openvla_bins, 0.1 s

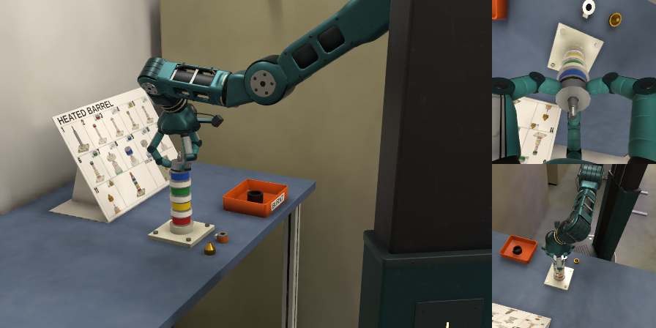R -158 10 1475, -1 95 32, -57 26 -78, 35, tips 0 -26 136, 22 13 135, -22 13 136. Base. Camera 652, 0 -95 -32

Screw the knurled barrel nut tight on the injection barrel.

129 128 128 128 134 130 35 128 128 128 128 128 128 128 128 128 128 128 128
